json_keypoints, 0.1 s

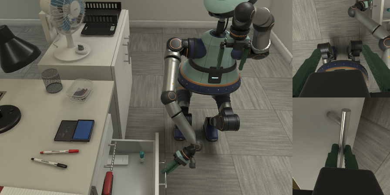R 542 -275 366, 33 -70 -63, 0 67 -75, 12. L 410 -34 959, 0 0 -100, 0 -100 0, 80. Camera 1248 -343 1514, -75 -3 -66, -4 100 -1
{"right": {"points": [501.5, -190.7, 441.4, 541.5, -285.7, 378.0, 541.7, -264.6, 354.3]}, "left": {"points": [409.4, -33.6, 1079.5, 409.6, -83.7, 959.5, 409.6, 16.3, 959.4]}}

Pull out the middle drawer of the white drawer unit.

{"right": {"points": [501.8, -190.4, 441.8, 542.2, -291.6, 385.3, 542.8, -256.8, 347.1]}, "left": {"points": [409.5, -33.6, 1079.5, 409.6, -83.8, 959.6, 409.6, 16.2, 959.4]}}
